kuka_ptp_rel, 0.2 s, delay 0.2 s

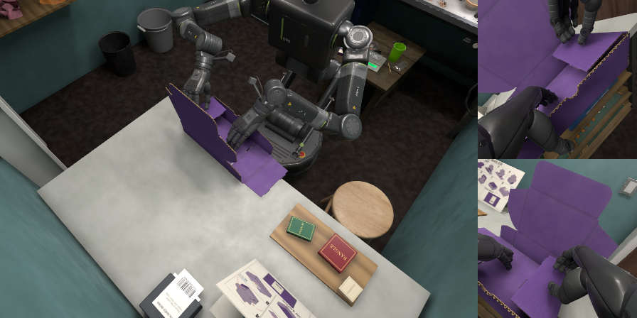R joints 85 39 -64 109 47 -71 66, 588 -84 954, 22 30 -93, 97 6 25, 28, tips 17 29 123, 21 71 125, 4 72 125, -12 73 121, -28 74 109. L joints 69 27 -51 106 42 -89 38, 554 68 874, 5 -1 -100, -94 34 -5, 91, tips 16 4 124, 21 -101 125, 4 -103 125, -13 -102 122, -28 -101 104. Torso joints 188. Base. Camera 1083 430 1804, -41 -29 -86, -61 80 2

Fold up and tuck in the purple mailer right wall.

R: PTP_REL {A1 0.40, A2 -0.27, A3 -0.01, A4 -0.86, A5 1.36, A6 -0.47, A7 -1.31}
R: GRIP(43.0)
R: SET_thumb({thumb_x -0.3, thumb_y -1.4, thumb_z 0.7})
L: GRIP(89.4)
L: SET_middle({middle_x 0.8, middle_y 1.7, middle_z 0.2})
